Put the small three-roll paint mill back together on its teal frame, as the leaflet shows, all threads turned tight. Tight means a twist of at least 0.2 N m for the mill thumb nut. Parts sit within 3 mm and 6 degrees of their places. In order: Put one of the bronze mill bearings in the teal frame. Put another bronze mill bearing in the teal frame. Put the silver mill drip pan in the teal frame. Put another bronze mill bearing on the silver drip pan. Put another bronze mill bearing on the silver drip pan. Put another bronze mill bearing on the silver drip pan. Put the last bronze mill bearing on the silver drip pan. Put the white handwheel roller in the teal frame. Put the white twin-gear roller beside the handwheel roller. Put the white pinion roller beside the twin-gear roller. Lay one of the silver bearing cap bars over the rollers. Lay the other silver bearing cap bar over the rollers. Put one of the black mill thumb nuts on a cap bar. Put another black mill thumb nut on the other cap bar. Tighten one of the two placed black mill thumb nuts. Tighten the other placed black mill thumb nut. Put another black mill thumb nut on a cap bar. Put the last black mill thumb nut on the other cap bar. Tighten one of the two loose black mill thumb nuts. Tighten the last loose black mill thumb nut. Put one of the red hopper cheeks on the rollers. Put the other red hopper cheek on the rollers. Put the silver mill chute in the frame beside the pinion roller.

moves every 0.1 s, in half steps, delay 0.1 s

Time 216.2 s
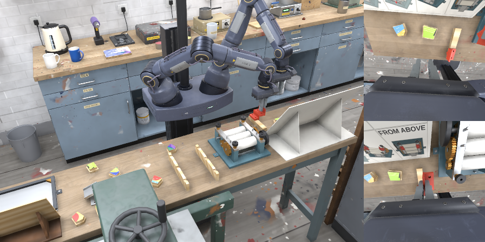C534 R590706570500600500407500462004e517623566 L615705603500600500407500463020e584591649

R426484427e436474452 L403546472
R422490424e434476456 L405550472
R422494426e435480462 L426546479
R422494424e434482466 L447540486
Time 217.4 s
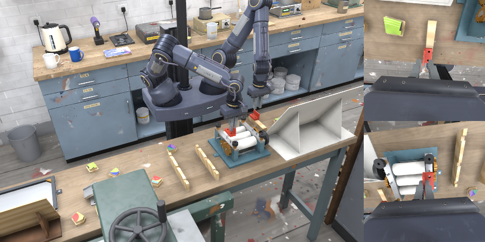C534 R548705527500600501407500462004e480612546 L592719596500600500407500463020e592594637

hold
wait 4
L500500502
hold
hold
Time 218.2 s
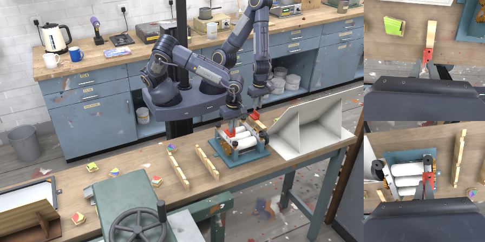C534 R548705527500600500407500462004e480612545 L592720596500600500407500463020e592594637

hold
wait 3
R498512502 L498516502500498500500
R498526502502498502500 L497534504
R498530502 L497542504500498500500
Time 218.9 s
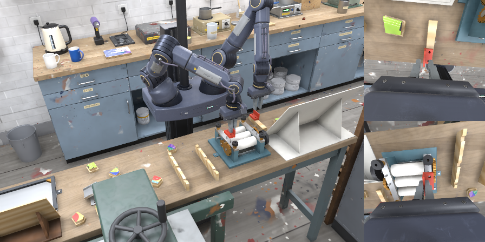C534 R548707528499600501407500462004e480612545 L592722596500600500407500462020e593595636

R498524500500500500500 L498540502e526524463
R496520501 L498532502
R496516501 L498520502
R498514502 L498510500
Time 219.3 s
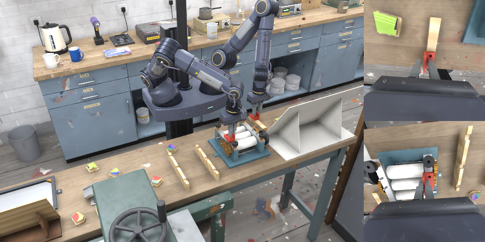C534 R548712527499600501408499462004e482615544 L592730596500600500408500461020e598599628

R498510502
hold
hold
R498500502500500500511 L498498502500500500480
hold
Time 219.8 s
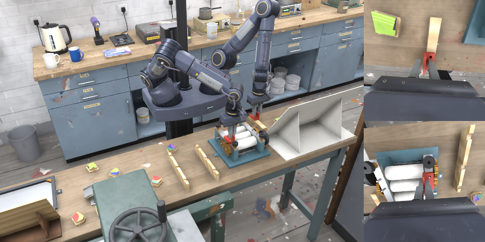C534 R548714527499600501408499462004e482616543 L592731596500600500408500462020e598600626

hold
hold
hold
hold
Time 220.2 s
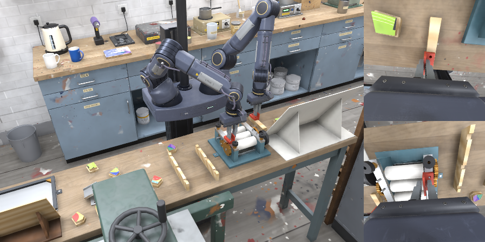C534 R548714527499600501408499462015e483616543 L592731596500600500408500462004e598600626

hold
hold
R496472501 L500478502
R488450496500498500540 L498456502500506500500
R456454485500492500540 L496444499500526500500
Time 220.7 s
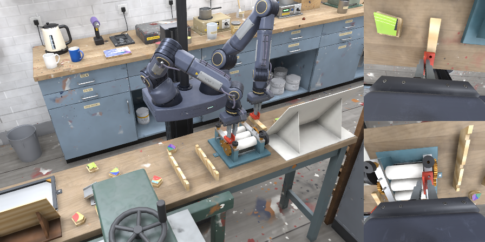C534 R548711527499600501408499462015e482615544 L592728596500600500408500462004e598599628

R419478470500484500540 L497444495500546500500
R399494461500476498540 L496446489500562500500
R397500461500472498540e416492492 L492446485500570500500
R400502463500470500532 L491450478500574500500
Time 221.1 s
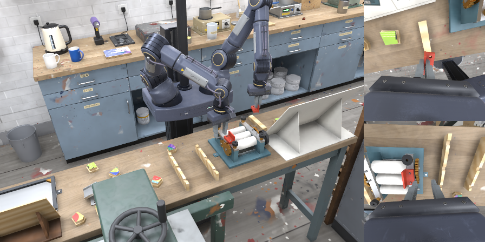C534 R532706521500600501413500450043e470610545 L591717594500600500400500496004e592594639

R400504463500470500500 L490454472500576500500
R398504463500470500500 L487460464500574500500
R398504463500468500500 L484466459500574500500
R397506461500468500500 L485472453500576500500
